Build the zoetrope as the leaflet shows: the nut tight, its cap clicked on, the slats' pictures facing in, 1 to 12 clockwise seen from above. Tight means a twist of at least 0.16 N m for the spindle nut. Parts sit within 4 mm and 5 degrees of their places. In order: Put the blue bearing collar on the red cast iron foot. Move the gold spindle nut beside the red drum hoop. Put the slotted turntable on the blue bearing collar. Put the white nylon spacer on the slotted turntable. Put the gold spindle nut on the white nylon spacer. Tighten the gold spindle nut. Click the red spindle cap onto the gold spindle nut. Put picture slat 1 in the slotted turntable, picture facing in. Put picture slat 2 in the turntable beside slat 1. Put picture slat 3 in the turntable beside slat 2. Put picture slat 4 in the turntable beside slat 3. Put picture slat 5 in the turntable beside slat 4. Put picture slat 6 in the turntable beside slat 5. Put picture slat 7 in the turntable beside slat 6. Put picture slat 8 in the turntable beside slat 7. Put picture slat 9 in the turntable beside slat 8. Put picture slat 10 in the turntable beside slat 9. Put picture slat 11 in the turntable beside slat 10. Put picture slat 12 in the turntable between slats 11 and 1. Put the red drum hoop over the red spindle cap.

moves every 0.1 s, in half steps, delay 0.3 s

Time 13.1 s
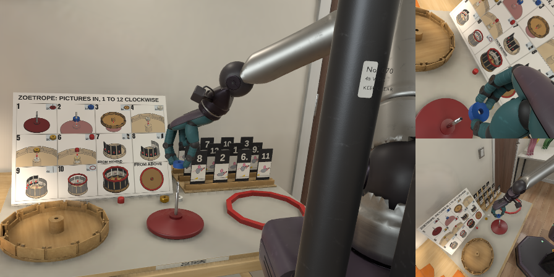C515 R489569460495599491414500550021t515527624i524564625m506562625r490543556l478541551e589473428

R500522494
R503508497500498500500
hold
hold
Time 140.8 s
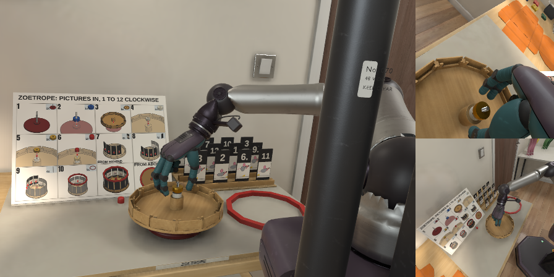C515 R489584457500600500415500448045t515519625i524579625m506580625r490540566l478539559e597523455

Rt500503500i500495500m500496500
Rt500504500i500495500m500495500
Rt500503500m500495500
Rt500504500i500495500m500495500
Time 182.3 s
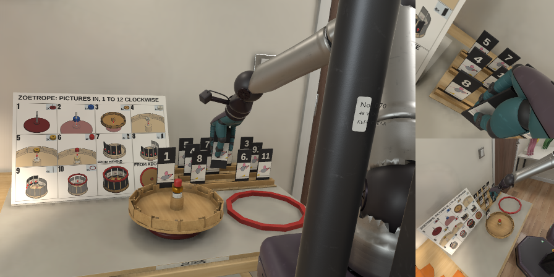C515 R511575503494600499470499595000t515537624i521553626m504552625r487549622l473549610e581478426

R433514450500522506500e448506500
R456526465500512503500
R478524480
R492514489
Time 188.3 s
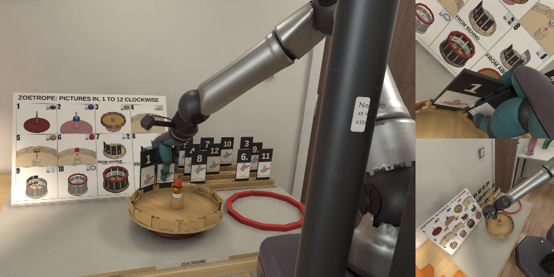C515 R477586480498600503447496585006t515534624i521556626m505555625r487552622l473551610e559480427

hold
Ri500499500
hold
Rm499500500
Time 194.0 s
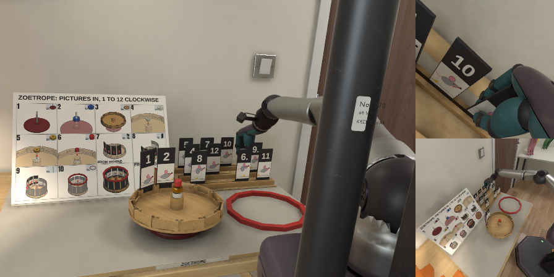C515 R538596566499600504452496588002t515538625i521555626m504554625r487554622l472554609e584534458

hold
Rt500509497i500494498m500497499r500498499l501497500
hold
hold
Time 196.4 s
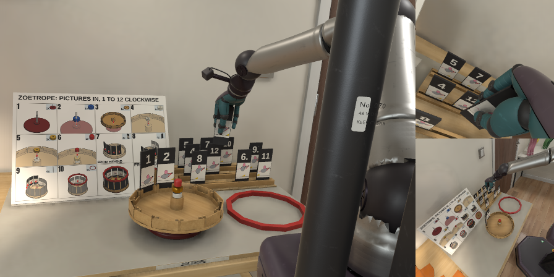C515 R513563520493600502477497597000t515539624i522555626m504553625r487550622l473549609e583484432

R433512375497520506500
R443536394497518506500
R455560416498514504500
R466568441
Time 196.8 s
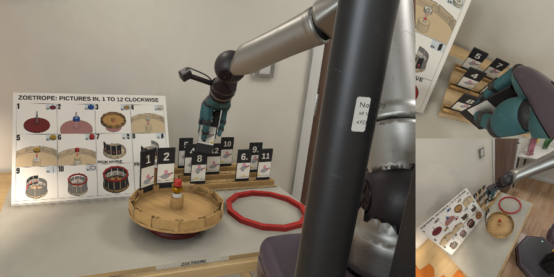C515 R499564497489599501491497600000t515539624i522555626m504553625r487550622l473549609e571473418

R474560458e466512513
R482536476t501509497i499494498e480510514
R493518487e491508511
hold
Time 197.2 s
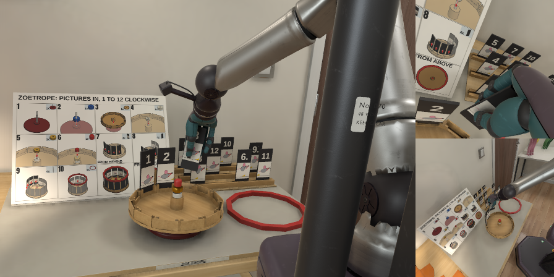C515 R492574485487599502497498600000t515539624i522555626m504552625r487550622l473549609e563472417

hold
hold
hold
R500498497503500503500
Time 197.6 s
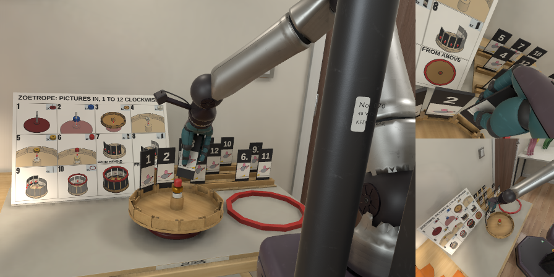C515 R491576484487599501497498600000t516539624i521555626m504552625r487550622l473549609e562473418

R500500494
R500504494503500503500
R503508494
R504512496
R504512496
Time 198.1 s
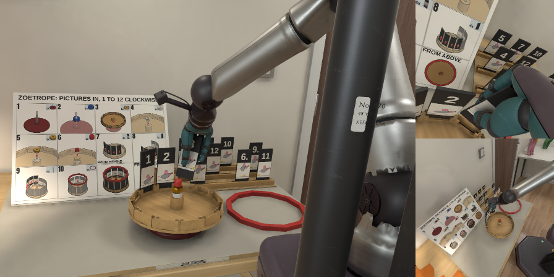C515 R491576484486599503497497600000t516539624i521555626m504552625r487550622l473549609e562473417

R503512497
R503512497501502501500
R503510497
R506508497501504499500
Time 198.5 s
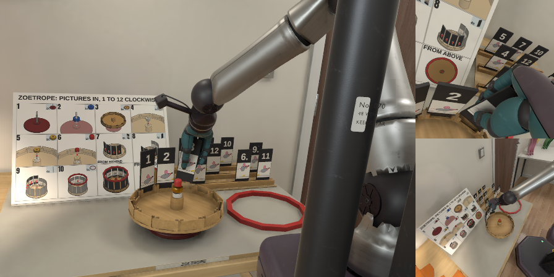C515 R491578483486599503497497600000t516539624i521555626m504552625r487550622l473549609e561473418

R509506497
R510506496501504499500
R510504496500506500500
R507502496500506497500
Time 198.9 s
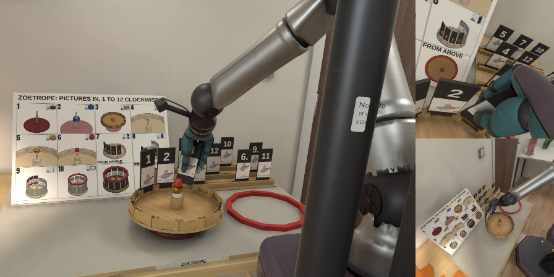C515 R492580483486599503498496600000t516539624i521555626m504552625r487550622l473549609e560474418

R504504496500504492500
R499506496502502487500
R496510496502502487500
R494510497502500487500
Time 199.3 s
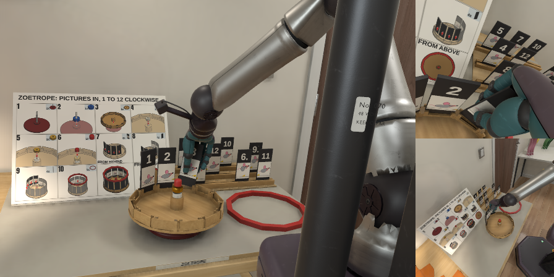C515 R493581483487599504501496600000t516539624i521554626m504552625r487550622l473549609e560474418

R497512497502500487500
R497512497500500489500
R497512497502500490500
R496512498500500492500
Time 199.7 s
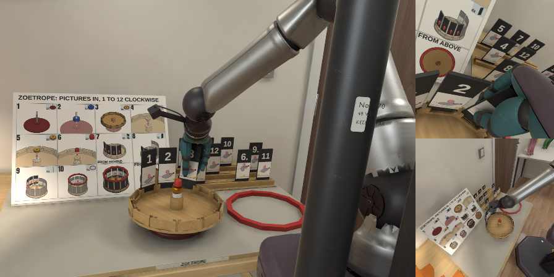C515 R492583483495600505502495600000t516539624i521555626m504552625r487550622l473549609e557475419

hold
hold
hold
hold
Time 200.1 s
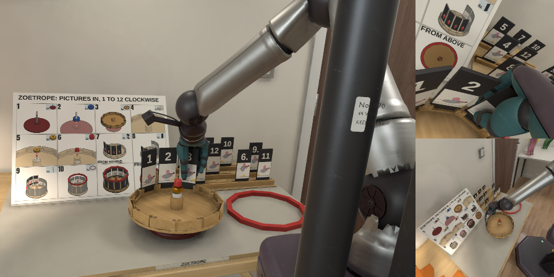C515 R492585482501600505501495600000t516539624i521555626m504552625r487550622l473549609e554477421

hold
R496498498500494500500
R490498498500486500500
R480498500500476500500
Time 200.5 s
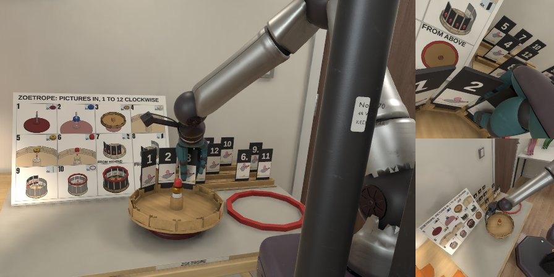C515 R491586483501600505501495600000t516539624i521554626m504552625r487550622l473549609e553477421

R473498498500468500500
R469498496500464500500
R466498494501462501500
R465498492501460501500e512506513
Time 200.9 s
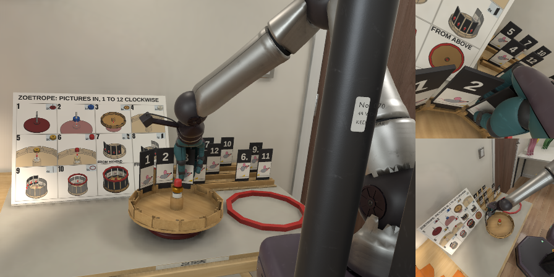C515 R489586483501600505493495600000t516539624i521554626m504552625r487550622l473549609e553478422

R466498491501460501500e512508516
R468498489500460500500
R471498487500462500500
R475498488500468500500
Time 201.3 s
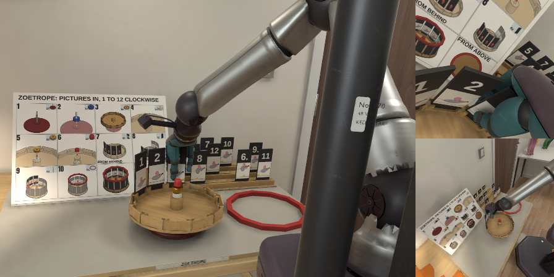C515 R483586482500600505471495596000t516539624i521554626m504552625r487550622l473549609e555478423

R480498488500474500500
hold
hold
hold
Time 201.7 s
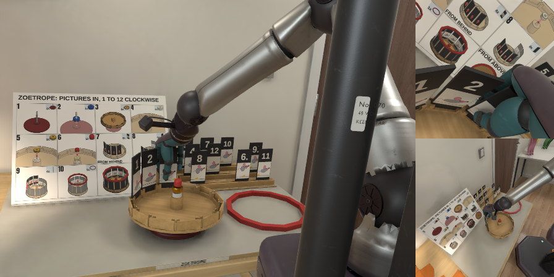C515 R478586480499600505452495587000t516539624i521554626m504552625r487550622l473549609e557479425

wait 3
Rt500504499i500497499m500499499r500499500
Rt500499500i500499500m500499500r500499500
Rt500498500i500502500m500502500r500502500l500502500
Rt500496500i500504500m500505500r500505500l500504500
Rt500492500i500509500m500511500r500511500l500513500
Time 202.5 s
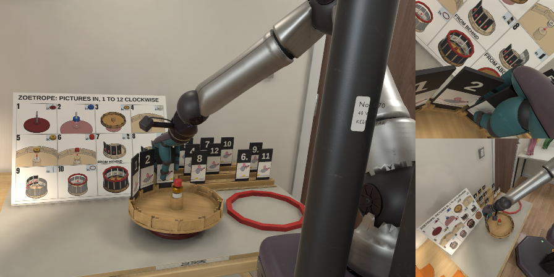C515 R477586480499600505447495585000t516538625i521555626m504553625r487550622l473549609e557480426

Rt500494500m500509500r501508499l500513500
Ri500504500m500505500r500508500l500509500
Rl500506500
hold
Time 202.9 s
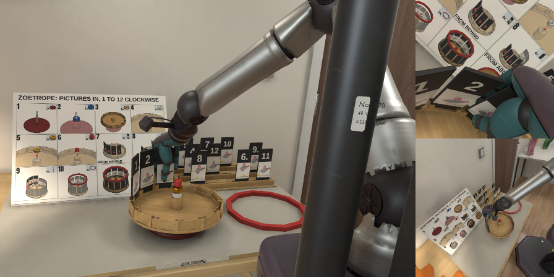C515 R477586480499600505448495585013t516532625i521561626m504560625r487557622l473557609e557480426

Rt499500500
hold
hold
R501478499
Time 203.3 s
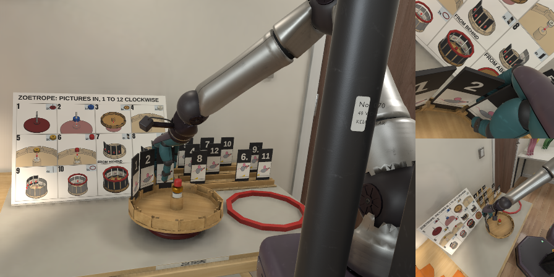C515 R477586480499600505448495585018t516530625i521563626m504563625r487563622l473565609e557480426

R501456499
R501420499
R503394497500498500500
R503374497e552472470
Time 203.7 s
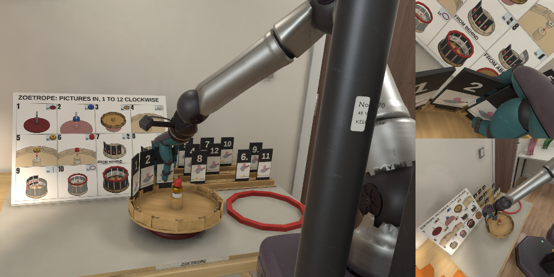C515 R477584480499600505448495585017t515530625i521563626m504563625r487563622l473565609e557480426

R506370503e550478474
R511382529499500501500e545490493
R520406558497502500500e537506512
R529452588e525526540
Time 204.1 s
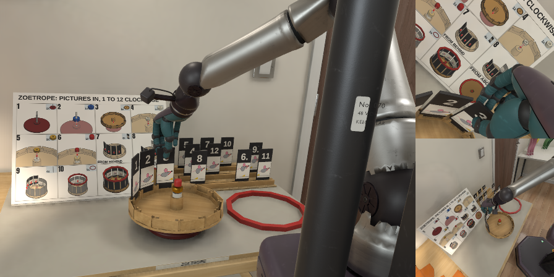C515 R477567480499600505447495585017t515530625i521563626m504563625r487563622l473565609e563475421

R536494607496504498500
R537526617
R537540620497504500500
R540544620497504500500
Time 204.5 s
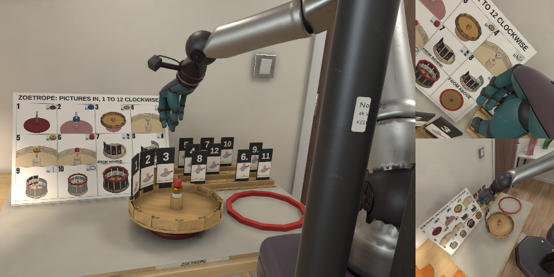C515 R480554490499600504448496585017t515530625i521563626m504563625r487563622l473565609e570475422

R540546620497504500500e504576574
R538548615497504500500e503582572
R536552610
R529552586499502501500
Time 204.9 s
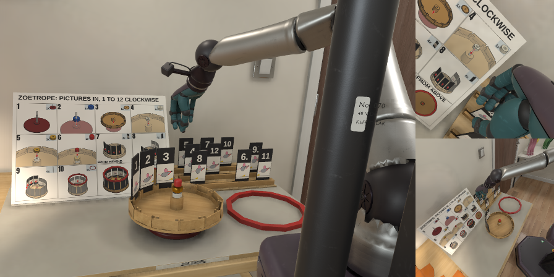C515 R486560510500600502450498586017t515530625i521563626m504563625r487563622l473565609e571484433

R521546560
R512530530500502500500
R507514513
hold
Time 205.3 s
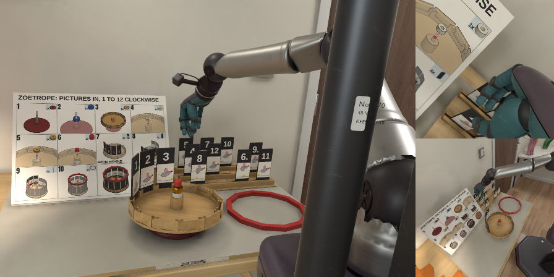C515 R491569527500600500451500587017t515530625i521563626m504563625r487563622l473565609e571497444

hold
hold
R503516497
R503534497
R503560497
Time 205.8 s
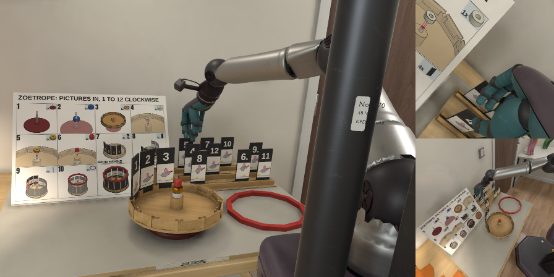C515 R492572530500600500452500588017t515530625i521563626m504563625r487563622l473565609e570501447

R501578499
R503590497
R503594497e491538520
R501580499e491536517
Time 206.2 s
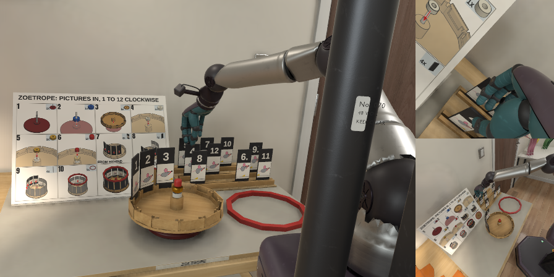C515 R492577530500600500452500588017t515530625i521563626m504563625r487563622l473565609e570502448

R500564497e491530514
R500538497e494520508
hold
hold
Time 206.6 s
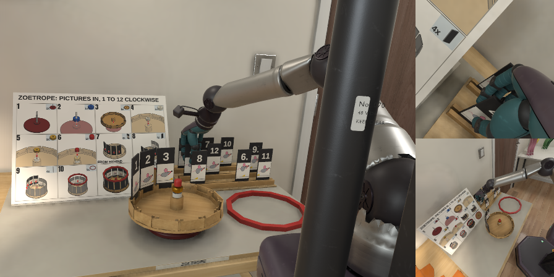C515 R492592530500600500452500588017t515530625i521563626m504563625r487563622l473565609e568508450

Rt500506500i500494500m500495500r500495500l500495500
hold
Rt500506500i500493500m500495500r500494500l500494500
Rt500505500i500493500m500495500r500494500l500494500
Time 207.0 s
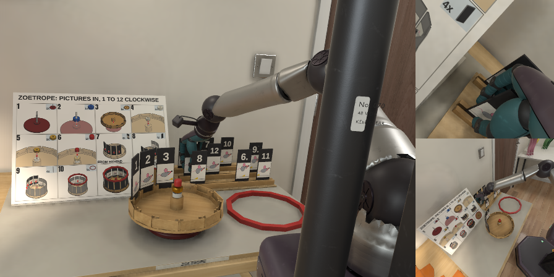C515 R492597530500600500452500588017t515530625i521563626m504563625r487563622l473565609e568510451

Rt500505500i500493500m500495500r500494500l500494500
Ri499496499m500495500r501495500l500494500
Rt500503499i499496499m500500499r501493500l500493500
Rt501508497i499494498m500500499
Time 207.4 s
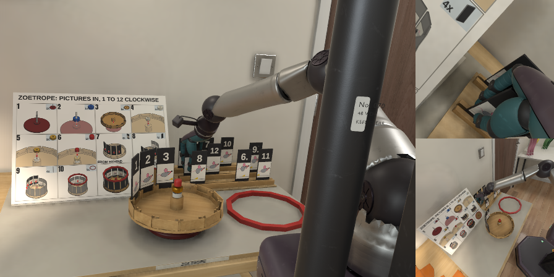C515 R492597530500600500452500588004t515537625i522556626m504557625r487556622l472559610e568510451

Rt501509496i500493497
Rt501510497i500492498m500498500r500498499
Rr500498499
Ri499493498l500499500
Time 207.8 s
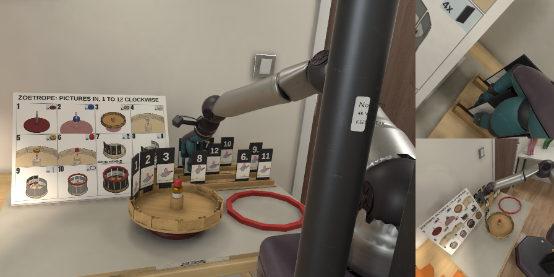C515 R492597530500600500452500588001t515537625i521554627m504554625r488549623l472551610e568510451

hold
hold
R503478497
R503456497
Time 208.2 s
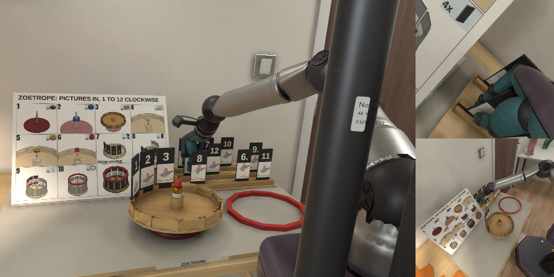C515 R492597530500600500452500588000t515538625i522553627m504552625r487549622l472549610e568510451

R501420499
R503394497
R502376493500502500500
R503372483500504503500e515450472
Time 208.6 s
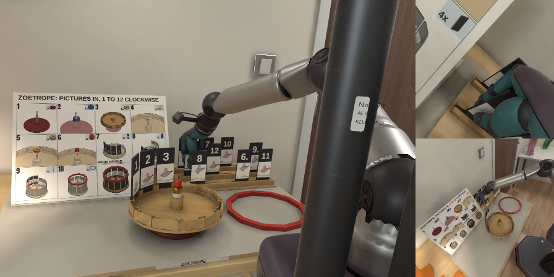C515 R492593530500600500452500588000t515538625i522553627m504552625r487549622l472549610e568509451

R504382458498512504500e515434458
R504398429497520506500e515418441
R506428400497530508500e507404424
R505454381497536508500e501402411
